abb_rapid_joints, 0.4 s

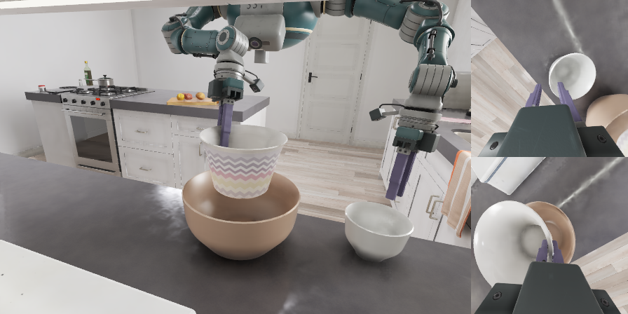R joints 60 7 -81 77 -140 76 -66, 421 6 206, 39 6 -92, -62 -73 -30, 7. L joints 51 61 -83 69 85 -50 68, 349 374 126, 13 -7 -99, 86 -49 15, 33. Torso joints 850. Camera 939 226 391, -88 -32 -36, -35 94 2
T_ROB_R: MoveAbsJ [60.0,7.2,-81.4,77.2,-140.3,76.2,-66.1], vmax, fine, tool0;
T_ROB_R: g_MoveTo 7.1;
T_ROB_L: MoveAbsJ [51.3,60.7,-82.8,68.9,85.0,-50.2,67.5], vmax, fine, tool0;
T_ROB_L: g_MoveTo 33.1;
Set_torso [850.5];

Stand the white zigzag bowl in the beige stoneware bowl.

T_ROB_R: MoveAbsJ [53.4,2.0,-85.4,59.7,-144.5,61.1,-68.7], vmax, fine, tool0;
T_ROB_R: g_MoveTo 0.3;
T_ROB_L: MoveAbsJ [51.3,60.7,-82.8,68.8,85.1,-50.2,67.4], vmax, fine, tool0;
